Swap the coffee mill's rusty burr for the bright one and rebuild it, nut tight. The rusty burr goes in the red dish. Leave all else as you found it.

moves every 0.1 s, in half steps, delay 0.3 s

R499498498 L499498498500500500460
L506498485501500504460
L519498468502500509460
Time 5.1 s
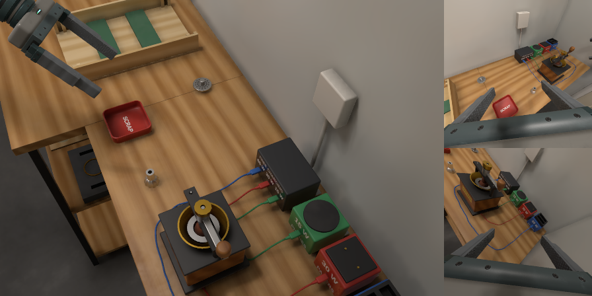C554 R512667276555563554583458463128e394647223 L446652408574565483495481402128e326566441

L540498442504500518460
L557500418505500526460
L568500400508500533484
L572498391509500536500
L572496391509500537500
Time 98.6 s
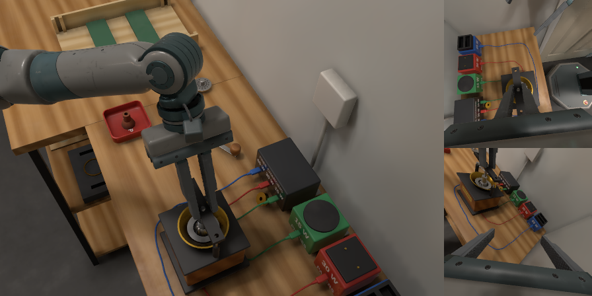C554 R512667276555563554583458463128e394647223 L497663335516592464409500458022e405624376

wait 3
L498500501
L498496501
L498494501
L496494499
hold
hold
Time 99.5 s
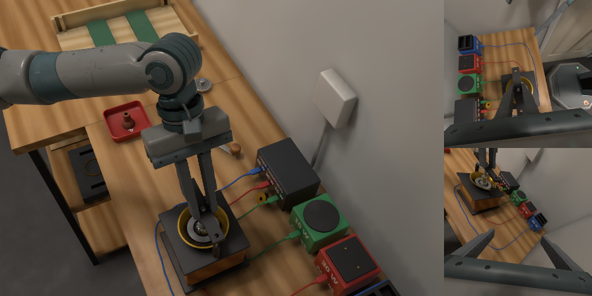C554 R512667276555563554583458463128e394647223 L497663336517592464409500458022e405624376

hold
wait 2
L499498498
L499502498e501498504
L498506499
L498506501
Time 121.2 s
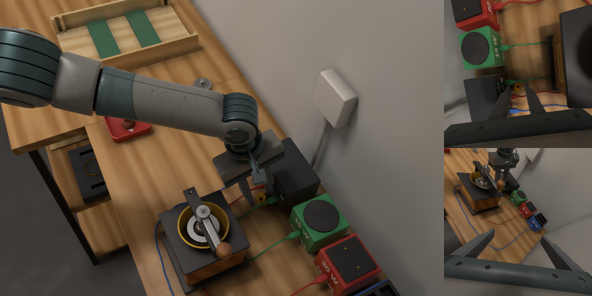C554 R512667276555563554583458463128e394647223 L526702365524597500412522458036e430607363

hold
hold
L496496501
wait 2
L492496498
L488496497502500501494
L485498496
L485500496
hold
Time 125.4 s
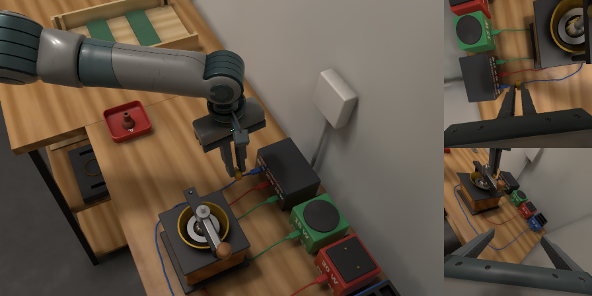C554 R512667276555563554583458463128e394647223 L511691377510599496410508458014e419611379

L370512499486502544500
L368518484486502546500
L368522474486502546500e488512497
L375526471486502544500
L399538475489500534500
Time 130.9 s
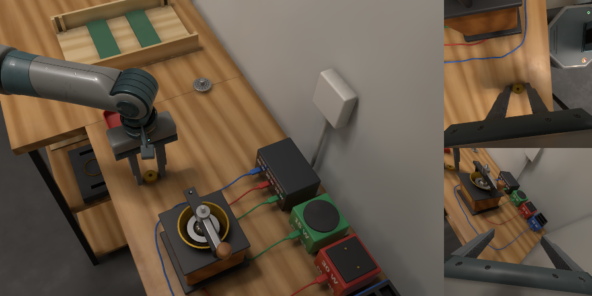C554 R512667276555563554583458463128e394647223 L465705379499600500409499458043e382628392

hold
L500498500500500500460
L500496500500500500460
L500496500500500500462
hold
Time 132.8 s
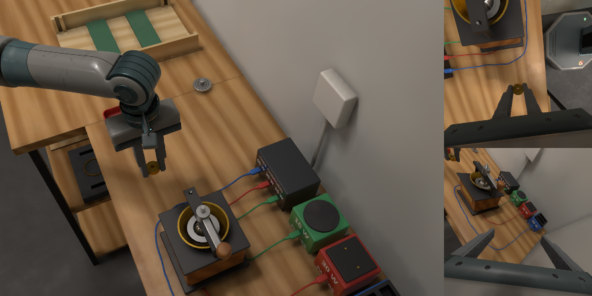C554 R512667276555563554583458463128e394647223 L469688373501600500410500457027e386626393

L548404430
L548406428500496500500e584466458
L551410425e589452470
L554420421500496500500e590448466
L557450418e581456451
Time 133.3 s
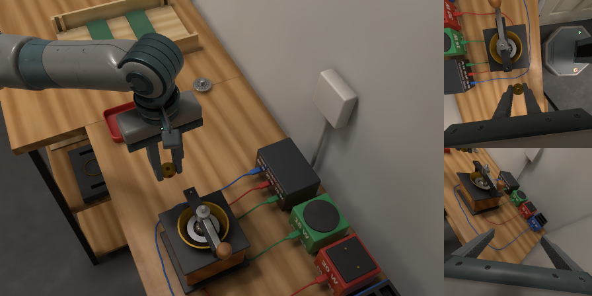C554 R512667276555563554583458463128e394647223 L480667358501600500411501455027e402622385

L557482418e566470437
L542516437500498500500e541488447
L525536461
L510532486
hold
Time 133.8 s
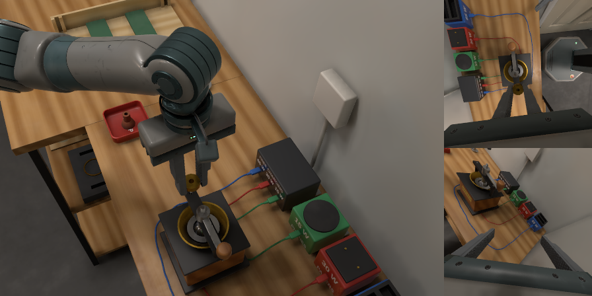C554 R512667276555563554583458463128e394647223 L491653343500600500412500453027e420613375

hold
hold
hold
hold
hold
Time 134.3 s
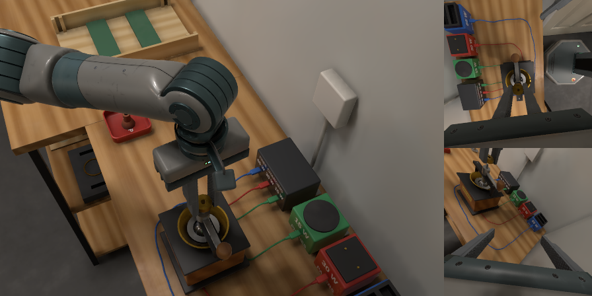C554 R512667276555563554583458463128e394647223 L496659336500600500412500452027e422613371

hold
hold
L496498501
hold
hold
L498498501
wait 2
L498500499
L498504499
L498508499
L498508499
L498508499
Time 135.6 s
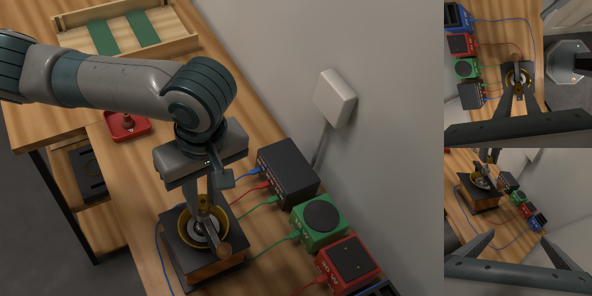C554 R512667276555563554583458463128e394647223 L496659336500600500412500452027e421614371

L498506499
L498504501
hold
hold
hold
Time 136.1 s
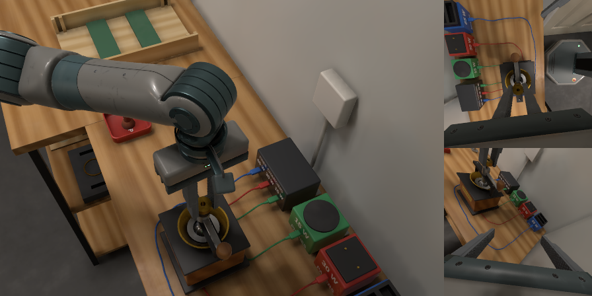C554 R512667276555563554583458463128e394647223 L496661336500600500412500452027e421614370

L496502499
L496508499500504500500
L496508499500526500500
L498504499500556500500
L498500499500590500500
L498500499500614500500e513464543
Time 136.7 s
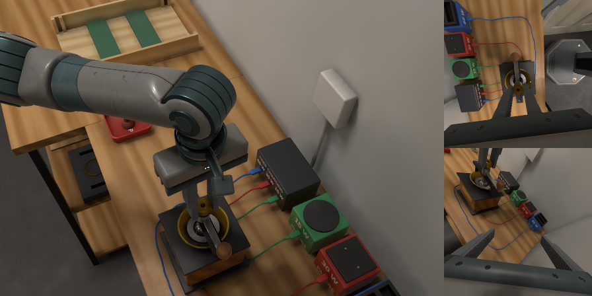C554 R512667276555563554583458463128e394647223 L496662336500600501411500454027e421614370

L498500499500628500500
L498500499500632500500
L498500499500632500500
L498500499500634500500
L498500499500634500500e518456532
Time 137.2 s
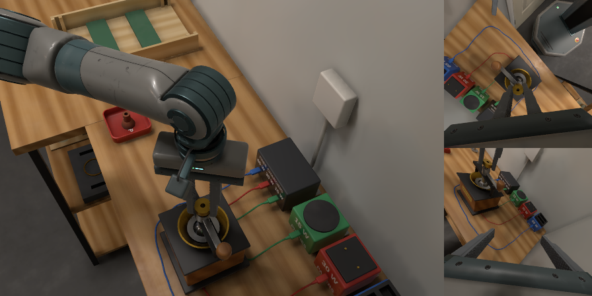C554 R512667276555563554583458463128e394647223 L496662336500600500403500525027e423609377

L498500499500634500500
L498500499500634500500
L498500499500632500500
L498500499500632500500
L498500499500634500500
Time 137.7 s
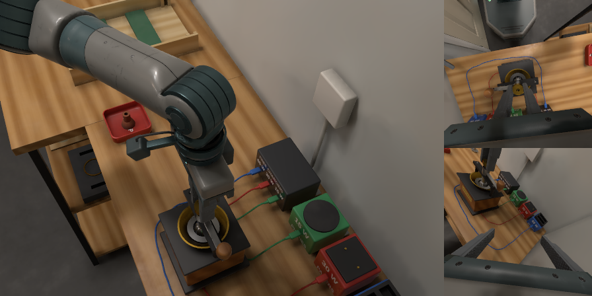C554 R512667276555563554583458463128e394647223 L496662336500600500470500595027e426600385

L498500499500634500500
L498500499502634501500e517460513
L498500499502634501500
L498500499500634500500
L498500499501634498500
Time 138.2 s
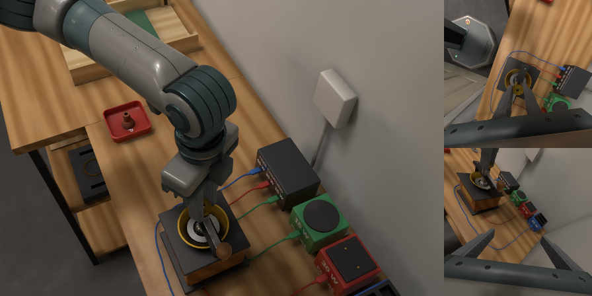C554 R512667276555563554583458463128e394647223 L496662336500600500564500577027e429593389

L498500499501634498500
L498500499500634500500
L498500499500632500500
L498500499501632498500e514468504
L498500499501634498500
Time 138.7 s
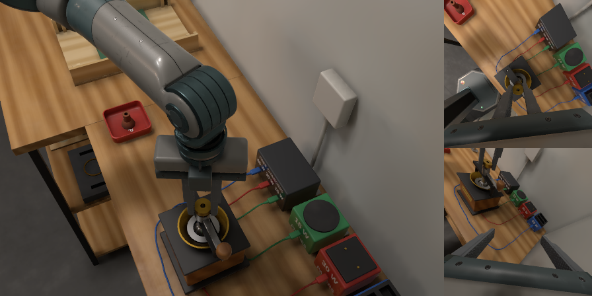C554 R512667276555563554583458463128e394647223 L496662337500600500599500487027e432585392

L498500499500634500500
L498500499500632500500
L498500499500616500500
L498500499500594500500
L498500499500558500500
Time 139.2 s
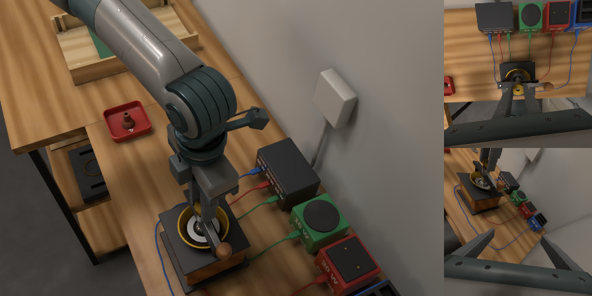C554 R512667276555563554583458463128e394647223 L496662337500600500542500409027e434578393

L498500499500528500500
hold
hold
hold
L498500499500500500516
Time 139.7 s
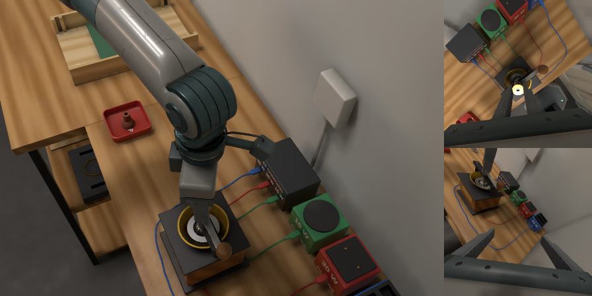C554 R512667276555563554583458463128e394647223 L496662336500600500490500400027e436575393

hold
hold
hold
hold
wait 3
L498498499501476498500
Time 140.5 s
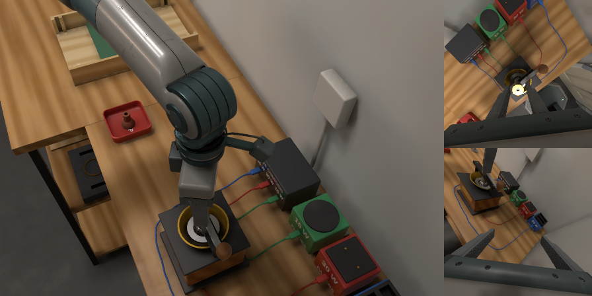C554 R512667276555563554583458463128e394647223 L496663337500600500489500401043e436575393

L498498499501436498500
L498498499500398500500e494516498
L498498501500378500500
L498498501500372500500
L496498501500372500500
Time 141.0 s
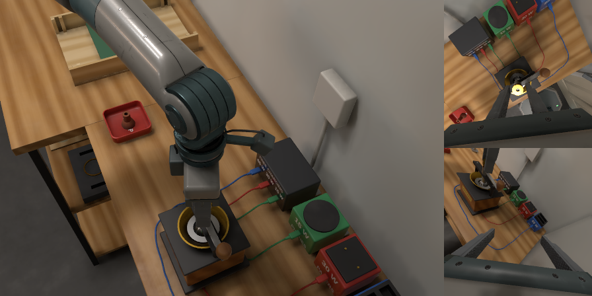C554 R512667276555563554583458463128e394647223 L496663336500600500511500401043e435576393

L498498499500372500500
L498498499500372500500
L498500499500372500500e492524492
L498498499501372498500
L498498499501372498500
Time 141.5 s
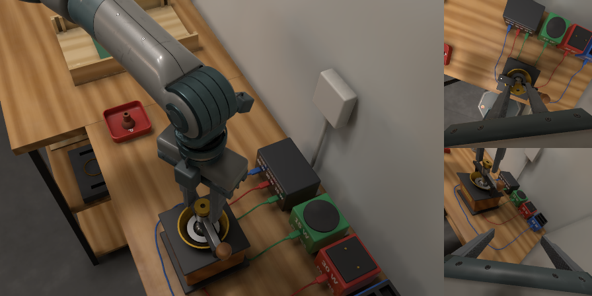C554 R512667276555563554583458463128e394647223 L496663336500600500588500452043e433582393

L498498499500372500500
L498498499500372500500
L498498499500372500500
L498498499500374500500
L498498499500374500500e491528485
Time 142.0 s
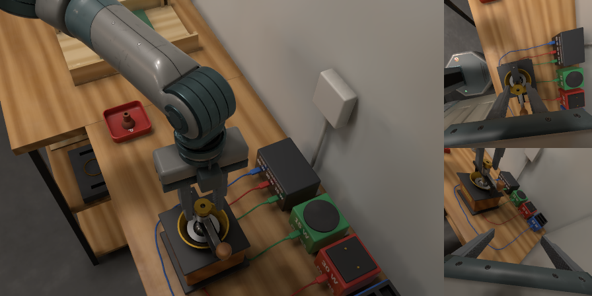C554 R512667276555563554583458463128e394647223 L496663336500600500590500544043e431588391

L496498501500372500500
L498498501500372500500
L496498501500372500500
L498498499500372500500
L498498499500372500500
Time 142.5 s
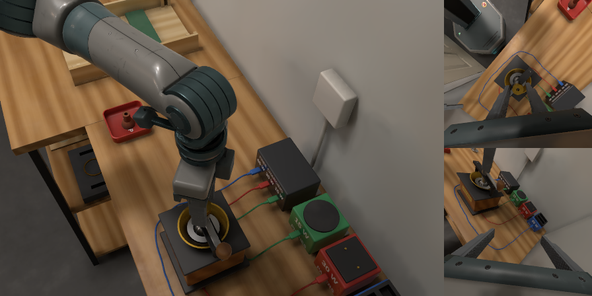C554 R512667276555563554583458463128e394647223 L496663336500600500515500599043e428595388

L498498499500372500500e489534472
L498498501500372500500
L498498501500372500500
L496498499500390500500
L498498499500422500500
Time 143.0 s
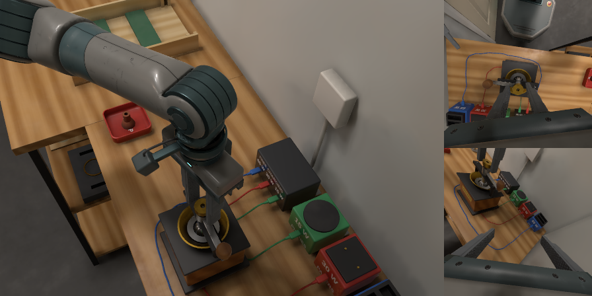C554 R512667276555563554583458463128e394647223 L496662337500600500427500569043e425603383

L498500499501458498500
L498498499502482499500
hold
hold
L498498501500500500460
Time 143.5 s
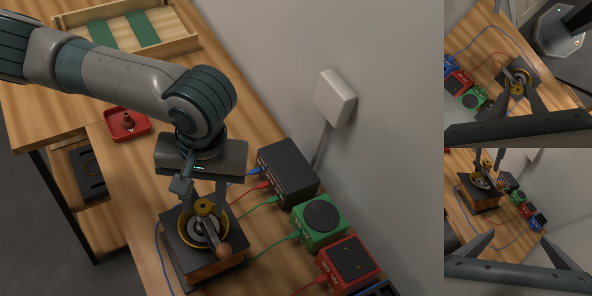C554 R512667276555563554583458463128e394647223 L496663337500600500401500511043e422609377

L498498501500500500460
L498498501500500500462
hold
L498498501500516500500
L498498501500540500500
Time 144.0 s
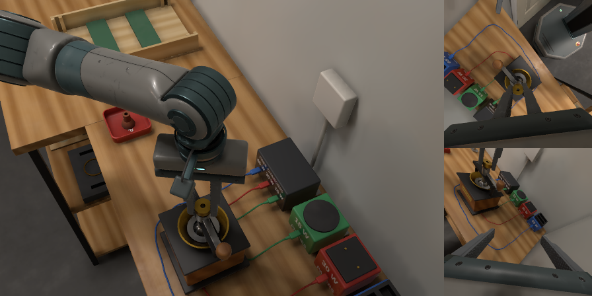C554 R512667276555563554583458463128e394647223 L496662336500600500400500510027e422610377

L498498501500572500500e512472524
L498498501500602500500
L498498501500620500500
L498498501500630500500
L498498501500632500500
L498498499500632500500e518456525
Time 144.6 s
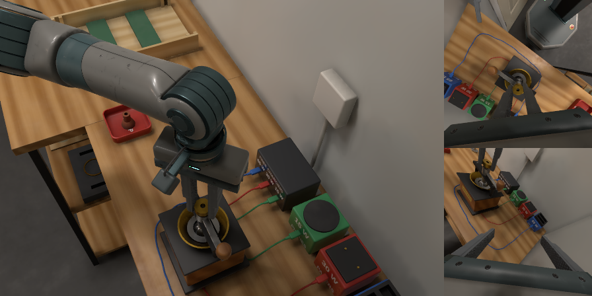C554 R512667276555563554583458463128e394647223 L496662336500600500410500544027e424606380

L498498499500632500500
L498498499502632501500
L498498499500632500500
L498498501500632500500
L498498501500632500500
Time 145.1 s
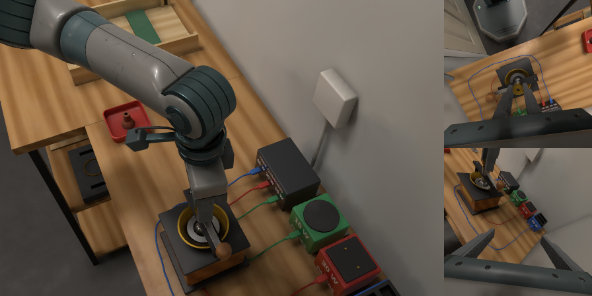C554 R512667276555563554583458463128e394647223 L496663336500600500487500599027e427598387

L498498501500632500500
L498498499502632499500e518462511
L498498499501632498500
L498498499500632500500
L498498499500632500500
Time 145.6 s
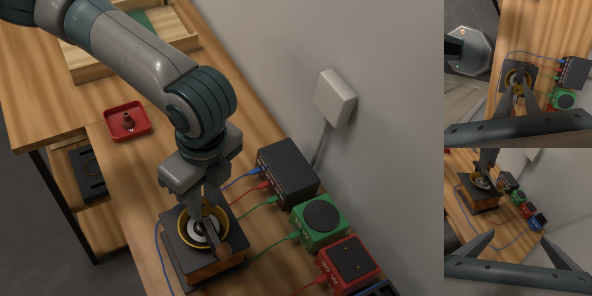C554 R512667276555563554583458463128e394647223 L496663337500600500569500572027e430590390

L498498499501632498500
L498500499501632498500
L498500499500632500500
L498500499500632500500e512470503
L498500499500632500500
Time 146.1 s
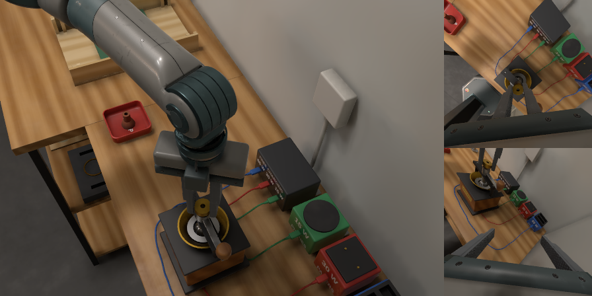C554 R512667276555563554583458463128e394647223 L496663337500600500596500472027e433583392

L498500499500634500500
L498500499500632500500
L498500499500632500500
L498500501500622500500
L498500501500606500500e506482500
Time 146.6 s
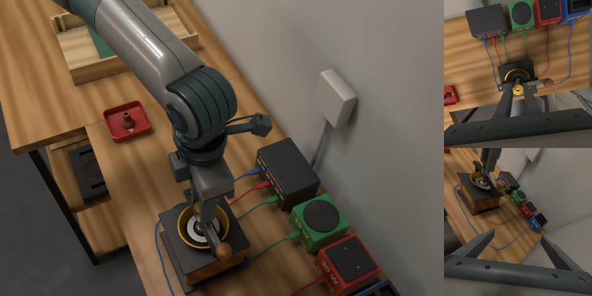C554 R512667276555563554583458463128e394647223 L496663336500600500529500404027e435577393

L498498501500576500500
L498498501500542500500
hold
hold
hold
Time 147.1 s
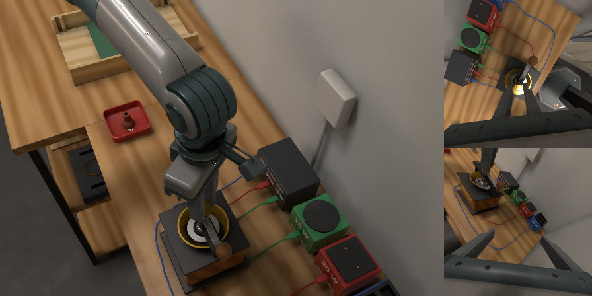C554 R512667276555563554583458463128e394647223 L496663336500600500451500413027e437573393

L498498499500500500516
hold
hold
hold
L496498499501494498500
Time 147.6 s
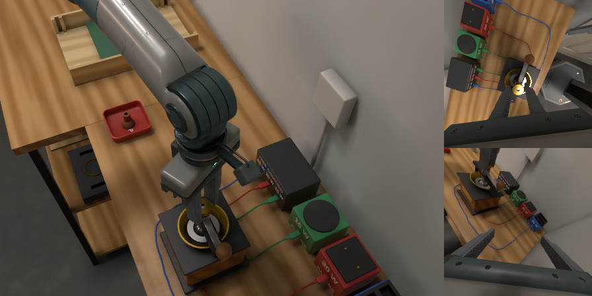C554 R512667276555563554583458463128e394647223 L496663337500600500441500419043e437572393

L496498499501454498500
L498498501500410500500
L498500501500376500500e495520497
L499498502500364500500
L498498499500362500500
L498498499500362500500
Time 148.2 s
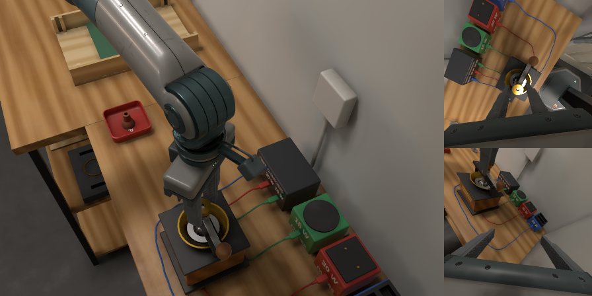C554 R512667276555563554583458463128e394647223 L496663336500600500460500408043e436574393

L496500499500362500500
L498498501501362498500e491524496
L498498499501362498500
L498498499500362500500
L496500499500362500500
